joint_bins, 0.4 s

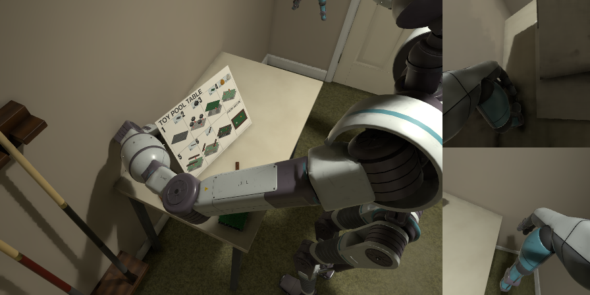R joints 16 73 12 109 68 -72 15, 604 -573 1112, 0 0 -100, 100 0 0, 119, tips 21 -14 152, 30 130 154, 6 130 155. L joints 67 31 -63 52 95 -52 -63, 824 224 739, 1 0 -100, -44 90 0, 10, tips 24 -36 133, 26 -79 135, 9 -54 93. Torso joints 533. Camera 47 690 1866, 39 -46 -80, -77 -64 0

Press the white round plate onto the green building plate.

128 128 128 128 128 128 128 255 128 128 128 128 128 128 128 128 128 128 130 128 131 127 128 130 13 128 125 128 128 131 128 128 128 128 128
